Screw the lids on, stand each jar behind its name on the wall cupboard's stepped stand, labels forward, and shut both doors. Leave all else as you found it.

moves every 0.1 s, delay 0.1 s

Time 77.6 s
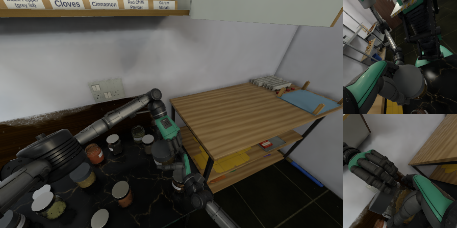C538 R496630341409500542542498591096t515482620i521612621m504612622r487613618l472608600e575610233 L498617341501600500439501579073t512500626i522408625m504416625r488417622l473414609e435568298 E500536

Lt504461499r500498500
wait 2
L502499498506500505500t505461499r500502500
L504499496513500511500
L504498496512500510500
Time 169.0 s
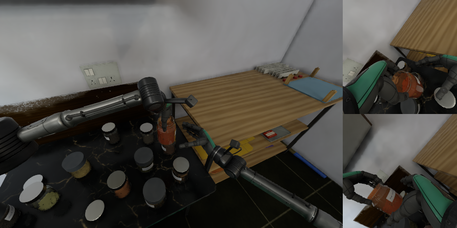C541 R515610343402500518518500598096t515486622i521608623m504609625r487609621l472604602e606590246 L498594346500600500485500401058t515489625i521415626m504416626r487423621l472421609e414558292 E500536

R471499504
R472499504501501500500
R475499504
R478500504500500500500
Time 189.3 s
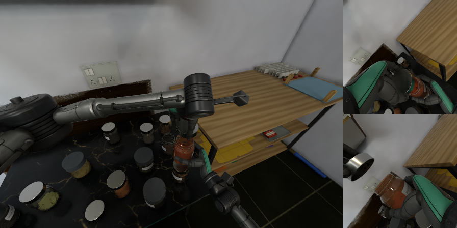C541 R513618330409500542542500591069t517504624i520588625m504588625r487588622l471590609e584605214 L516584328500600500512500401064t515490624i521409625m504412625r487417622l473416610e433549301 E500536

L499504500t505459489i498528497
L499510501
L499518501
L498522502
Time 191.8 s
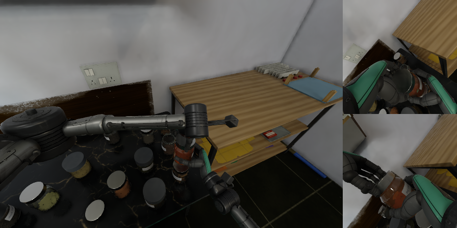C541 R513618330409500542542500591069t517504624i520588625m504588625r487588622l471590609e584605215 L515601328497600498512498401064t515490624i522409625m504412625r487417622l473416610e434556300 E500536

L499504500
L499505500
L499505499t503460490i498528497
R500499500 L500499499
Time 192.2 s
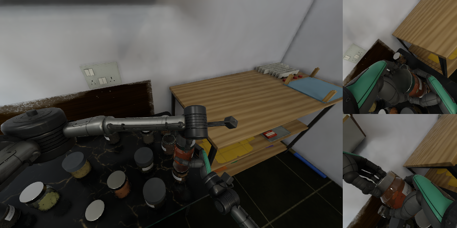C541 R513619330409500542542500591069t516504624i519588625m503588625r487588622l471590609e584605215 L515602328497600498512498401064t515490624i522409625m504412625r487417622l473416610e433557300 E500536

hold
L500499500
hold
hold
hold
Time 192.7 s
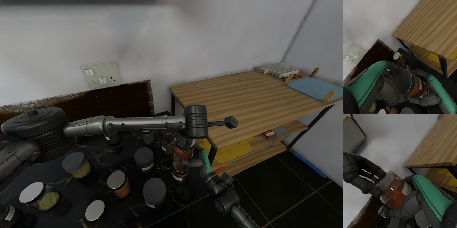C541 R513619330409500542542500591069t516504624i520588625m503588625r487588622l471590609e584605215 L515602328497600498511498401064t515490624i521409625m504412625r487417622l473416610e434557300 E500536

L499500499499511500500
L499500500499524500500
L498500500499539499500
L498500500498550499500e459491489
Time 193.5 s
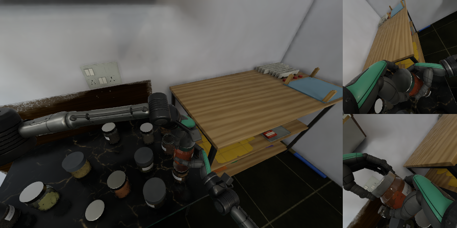C541 R513619329410500543543500590069t516504624i520588625m504588625r487588622l471590609e584605214 L515602329496600498422495437064t515489624i521408625m504411625r487417622l473416610e415553294 E500536

L499499500497549498500t502461490i500529497m501514498
L499501500497550499500
L500501500498552499500
Rt504542493l499498501 L500501500498555499500
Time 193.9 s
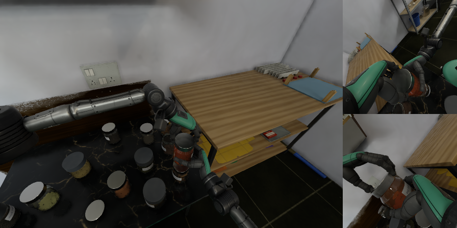C541 R512619330410500543543499590069t516504624i520588625m504587625r487588622l472591609e583605215 L514603329496600498400496502064t514489624i521408625m503411625r487417622l473416610e416552295 E500536

L500500500497557499500
L500500499497558499500e554495515
L500500499497558499500t505462491
L500500499498559499500e563486508
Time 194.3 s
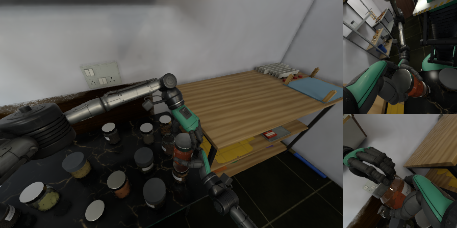C541 R512619330410500543543499590069t516504624i520588625m504587625r487588622l471591609e583605215 L515603330497600498431499573064t512489624i521409625m503411625r487417622l473416610e433554300 E500536

L501501499498554500500
L501500498499544500500t506463491i499527498e548486500
L500500498499530500500
L498499499499515501500
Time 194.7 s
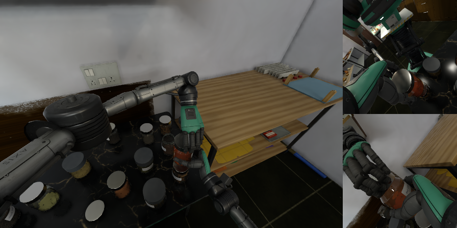C541 R512619330410500543543499590069t516504624i520588625m504587625r487588622l471591609e583605215 L515603330497600498493502600064t513490624i521409625m503411625r487417622l473416610e456549302 E500536

Lt505461491i499527498e506495500
L498500499500501501500
R502499500t505543493
hold
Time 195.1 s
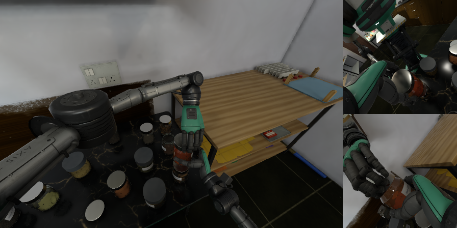C541 R512619329410501543543499590069t516504624i520588625m504587625r487588622l471591609e583605214 L516603330497600497501503600064t514490624i520410625m503412625r487417622l473416610e460547301 E500536

L500500500500500500500
hold
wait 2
L498500499500499501500t504471495i499519499m501509499
L497500499t501492500i500506501m500503500
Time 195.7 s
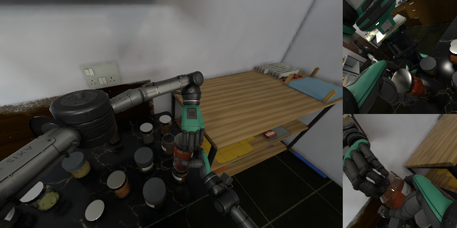C541 R512619330410500543543499590069t517504624i520588625m504588625r487588622l471591609e583605214 L516603330497600497501503600064t514490624i520409625m503412625r487417622l473416610e461547301 E500536

L497500499501498501500t500501500i500499500m500499500r500499500l500499500
L497500499501497501500i500498500m500498500r500498500l500498500
L498500500500496501500t501501500i500498500m500498500r500497500l500497500
L499500500500495500500t502501500i500497500m500498500r500497500
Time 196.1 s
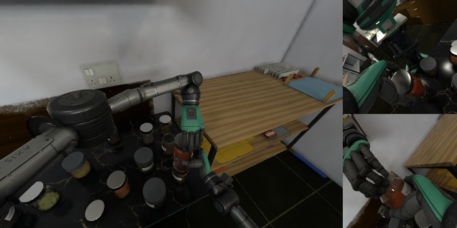C541 R512619330409500543543499591069t518504624i520588625m504587625r487588622l471590609e584605215 L515603330496600498498502600069t512493624i520408625m503410625r487416622l473414610e459547302 E500536

L500499499500493500500t502505500i500494500m501495500r500493500l500497499
L499499499501489500500t503513499i500493501m501488500r500489500l500491497
L499499500501481501500t502512499i500492500m501490500r500489500l500490496
L499500500501473501500t501506500i500498500m500496500
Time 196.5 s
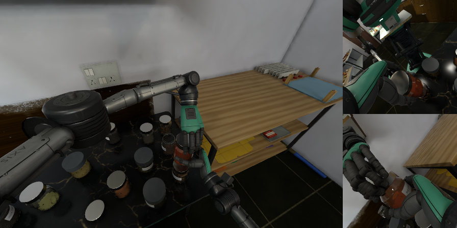C541 R513619330409500543543500591069t519504624i520588625m504587625r487587622l471590609e584605215 L515603329496600498487502599083t514500624i520401626m504403625r487408622l472409608e456548302 E500536

Rt501542493l501499500 L499500500501461501500t500500501i500501500m500502500e457503500
L499500499502450501500t500498501i500503500m500504500
L498499499502444501500i501503500
L498499498502443500500t500499500e442497488
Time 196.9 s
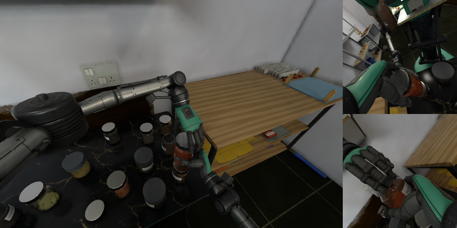C541 R513619330409500542542500591069t519504624i520588625m504587625r487587622l472589609e584605215 L515603330495600498439499579090t515506624i520400626m504400625r487402622l473402605e439549302 E500536

Rt500542493l501498501 L499499498502444500500i500501500m500501500
L500500498502446501500
L501501498502450501500e472480491
Rl501499500 L501500499502455500500
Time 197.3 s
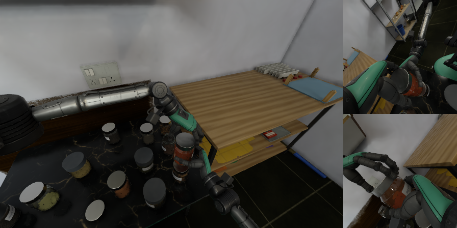C541 R513619330409500542542500591069t518504624i520588625m504587625r487588622l472589609e584605215 L514604329495600497401496511087t515504624i521402626m504402625r487401622l473402605e419547297 E500536

L501499499502459500500e490488496
L501499499501464500500e496499498
L501500499501472500500i500501500
L500500500501484500500
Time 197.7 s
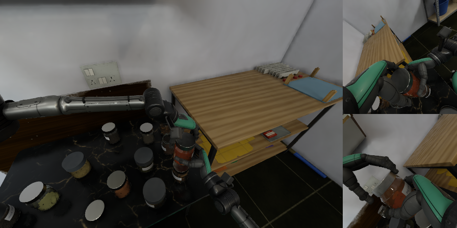C541 R513619330409500542542500591069t519504624i520588625m504587625r487587622l472589609e584605215 L515603329496600498411495454087t515505624i521402625m504402625r487401622l473402605e414541295 E500536

hold
Rt499542493
hold
L500500499t500496500i500504500m500504500r500503500l499496498
Lt500491500i500509500m500510500r500509500l500499500
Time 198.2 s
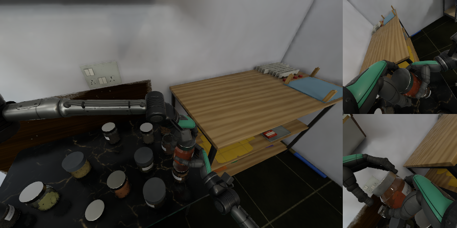C541 R513619330409500542542500591069t518504624i520588625m504587625r487587622l472589609e584605215 L515603329497600498418496442087t515504624i521403625m504402625r487401622l473402605e414541295 E500536

Lt500488500m500512500r500511500l500502501
Rt498542493r501496500 Lt500489500i500498500m500512500r500511500l500504502
Lt500497500i500501500m501500500r500504500l500506503
Lt500488500i500509501m500503500r500501500l500509503
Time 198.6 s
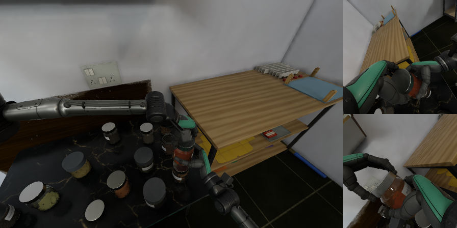C541 R513619329409500542542500591069t518504624i520588625m504587626r487587622l472590609e584605214 L515603329497600498418496442069t515493625i521407625m504411625r487413622l472402606e414541296 E500536

Lt501470496i500520500m500509499l500508503
Lt503457490i500527499m500515498
Ri501478498l500499501 Lm501515498
Lt503458488i499530497m501519497r500503500l501504500
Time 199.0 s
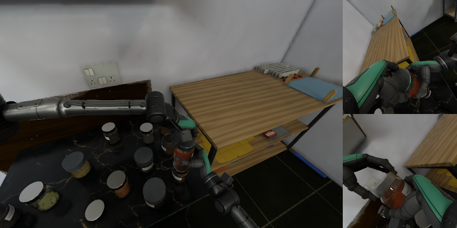C541 R513619330410500543543500590069t517504624i520588625m504587626r487587622l472590609e584605214 L515603328497600498418496442065t515489625i521408626m503410625r487414622l472411609e414541295 E500536

hold
Rt500541493l500498501
Lt503458488
L500500500499503501500
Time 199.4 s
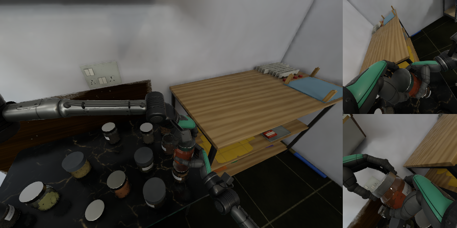C541 R513619330410500543543500590069t516504624i521588625m504587626r487588622l472590609e584605214 L515603328497600498418496442064t515489625i521408625m504410625r487417622l473415609e414541295 E500536

L500500500499514500500
L499500500499525500500
L499500501499535499500
L499500501498541499500t502459489i499529497m501517497
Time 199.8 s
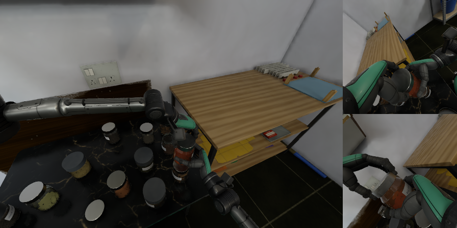C541 R513619330410500543543500590069t516504624i521588625m504587626r487588622l472590609e584605214 L515604329496600498409496458064t516489625i521408625m503410625r487417622l473415609e414542295 E500536

L500500501498547499500e519524506
L500501501498553499500
L500501501498553499500t502460490i499528498m501517498
L500500501498547499500
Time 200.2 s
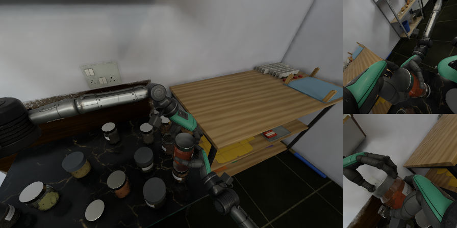C541 R513619330410500543543500590069t516504624i521588625m504587626r487588622l472590609e584605214 L515604329496600498402497521064t516489625i521408625m503410625r487417622l473415609e421550297 E500536

Rt502541493i500478498 L500500500499538499500t502462490
L499500499499530500500t498462490i501527498m502515498
L499500499500524500500t493461490m503514498
L498500499500520501500t490462490
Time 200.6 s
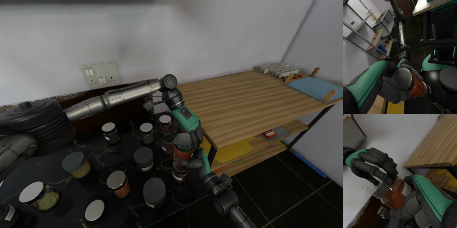C541 R512619329410500544544499590069t515504624i521588625m504587625r488588622l472590609e582605213 L515604330497600497427500569063t524489625i518408625m501413625r487417622l473415609e435552301 E500536

L498500498500514501500t487462490i504527498
Rt504541493 L498500498500508501500t486462490
Lt485463490m505513498
Lt483463490
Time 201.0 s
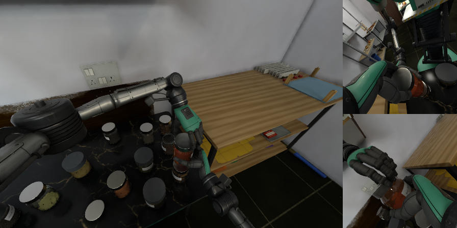C541 R512619330411501545545499589069t516503624i521588625m504587625r488588622l472590609e580605212 L515604330497600497439501579063t525489624i517408625m501413625r487417622l473415609e440552301 E500536

hold
L498500499501506501500t482463490
L498501499501509501500
L498500499500510501500t482463490i505527498m505514498
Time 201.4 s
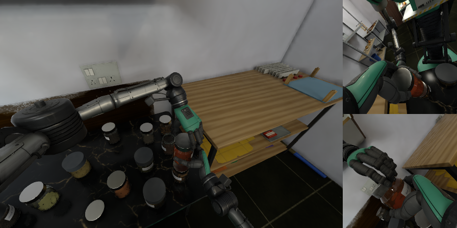C541 R513619330411501546546499589069t516503624i521588625m504587625r488588622l472590609e580606212 L515604330497600497439501580063t523489625i518408625m501412625r487417622l473415609e441552302 E500536

L498500498500510501500
hold
hold
Rt504541493i499479498l498497501 L497500498501506501500
